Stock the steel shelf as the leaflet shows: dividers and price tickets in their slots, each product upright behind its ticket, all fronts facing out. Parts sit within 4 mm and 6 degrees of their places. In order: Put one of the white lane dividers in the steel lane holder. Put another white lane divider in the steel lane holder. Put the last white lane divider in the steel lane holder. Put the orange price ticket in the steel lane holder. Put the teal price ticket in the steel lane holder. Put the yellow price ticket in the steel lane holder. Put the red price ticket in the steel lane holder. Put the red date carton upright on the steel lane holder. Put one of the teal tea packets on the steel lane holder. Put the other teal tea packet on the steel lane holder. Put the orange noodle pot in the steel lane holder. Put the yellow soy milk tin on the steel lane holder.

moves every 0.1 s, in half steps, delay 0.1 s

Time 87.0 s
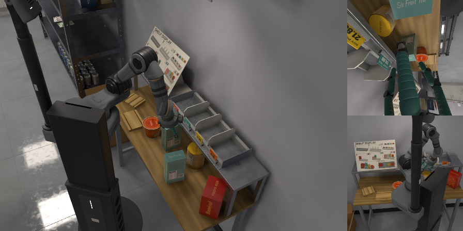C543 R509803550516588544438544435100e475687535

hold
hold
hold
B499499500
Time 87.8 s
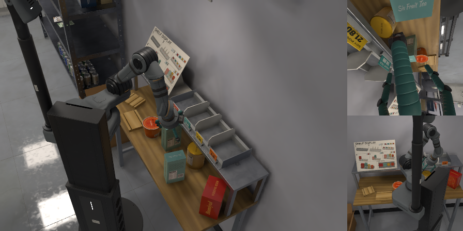C543 R512803544517589543438544435128e479687529

B462465500
B457461500
B454458501
B453457501
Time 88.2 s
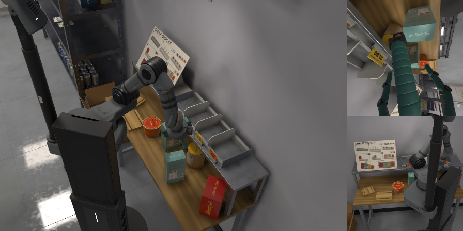C543 R523803525517588544438544435128e491687507

B454458501
B457461501
B461465500
B468471500
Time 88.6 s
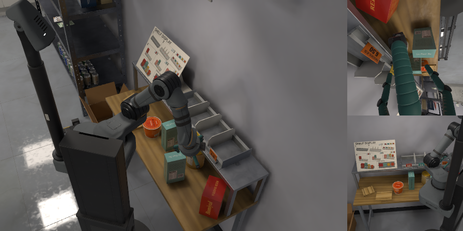C543 R537803499516588544438544435128e503687485

B475477500
B483485500
B492493500
hold
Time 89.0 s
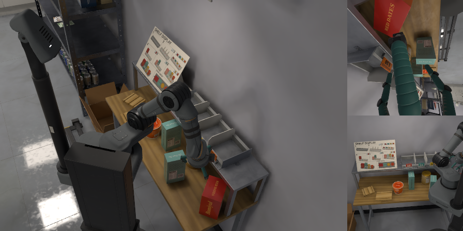C543 R543803489516588544438544435128e509687475

hold
hold
hold
hold
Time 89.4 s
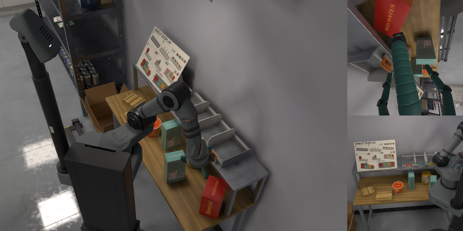C543 R542803490516588544438544435128e508687476

hold
hold
R503508484503498497500
R508516464507494494500
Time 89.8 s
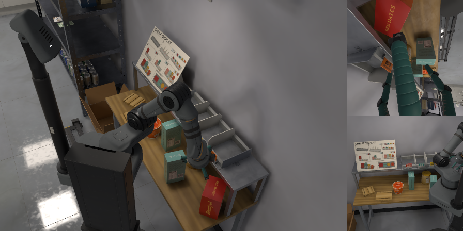C543 R542803490517588544439544434128e509688474

R513524438514490489500
R519532421518488484500
R518534418520486481500
R516534422522484477500
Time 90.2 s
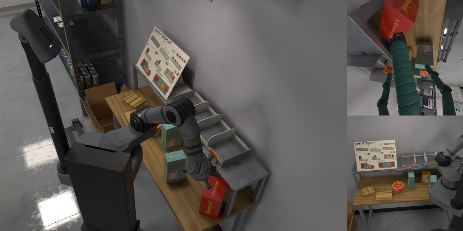C543 R546810473521579557451559436128e514699452

R520540428522486477500
R524548434520486476500
R532562451518488475500
R534570469517492477500
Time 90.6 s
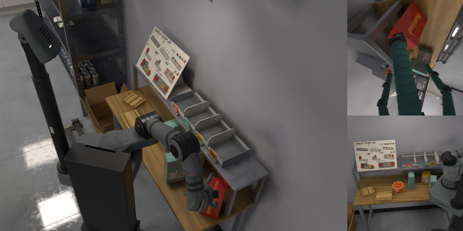C543 R550819460526567570468574441128e519721429

R530562492512494484500
R521542507505498489500
R511522509
R504506506498502499500
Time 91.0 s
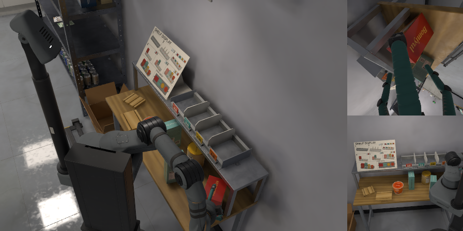C543 R556830459529557577480582447128e522736423

hold
hold
R506506511500500500500
R512512527502500501500
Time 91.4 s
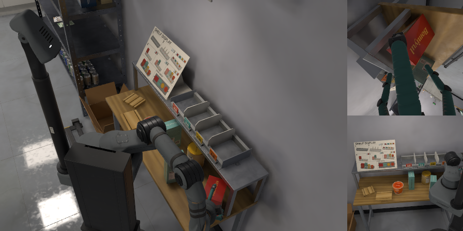C543 R556831459529557576480582446128e522736424

R517522539
R517530545
R517534545
R517534545
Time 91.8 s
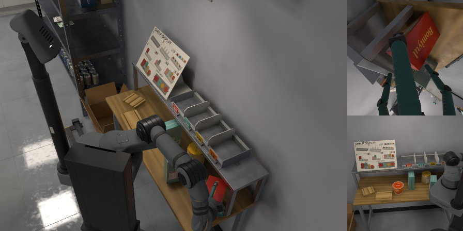C543 R560836468529557577479582447128e526741430

R515530540
R512524532
R508512517
R502504505
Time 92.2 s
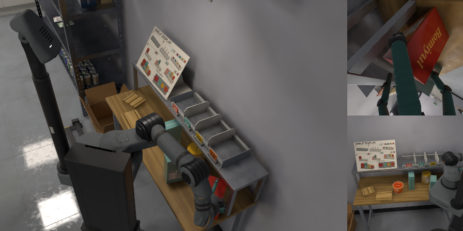C543 R563842476529557577479582447128e529745434

hold
R498500499500500500484
hold
hold
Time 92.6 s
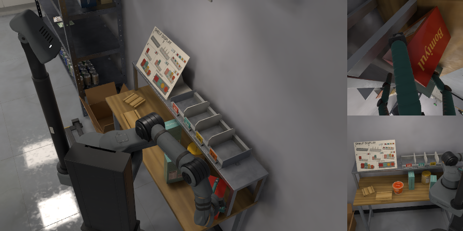C543 R563842476529557577479582447126e529745434

hold
hold
hold
hold
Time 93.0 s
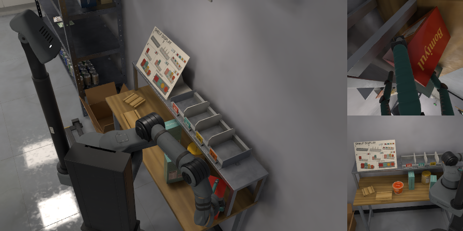C543 R563842476529557577479582447115e529745434

hold
R500492500500500500507
R498484499
R486484491
R470490484
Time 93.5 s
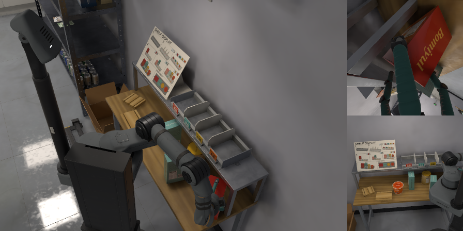C543 R562840475529557577479582447116e528743434

R454496475
R445498470
R456502475
R472508485
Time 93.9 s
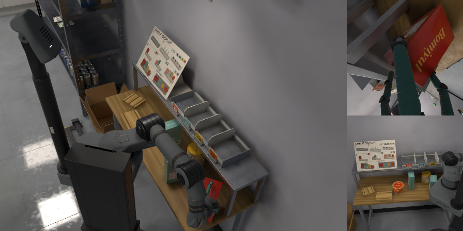C543 R553840470530557577479582447115e521742427

R484512492
R492512494
R495508497
hold
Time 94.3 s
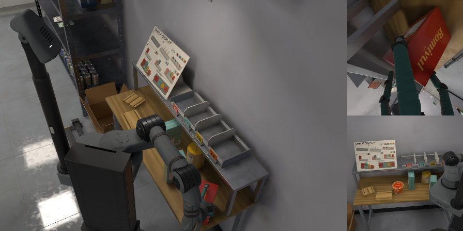C543 R549842468529557577479582447116e520744425

hold
R497502501500500500510
R497502501500500500509
hold
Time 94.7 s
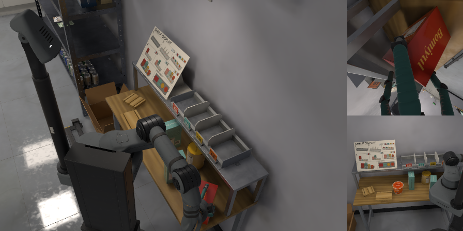C543 R549842469529556577480583447119e520744425

hold
hold
hold
R498484490
R495466482
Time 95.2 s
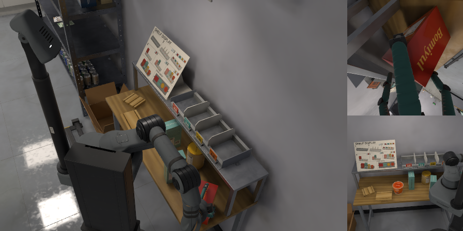C543 R549841468529557577479582447125e520743425

R491452476
R490446473
R491444472
R490444473500500500500
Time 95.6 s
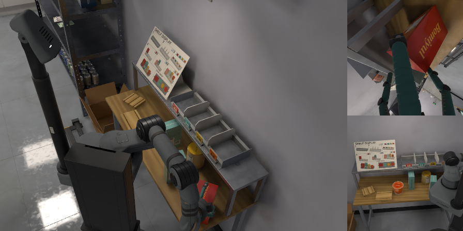C543 R547831463529557577479582447125e516733423

R490446478492500503500
R494452484484498506500
R498456499476498509500
R502462510470500513503
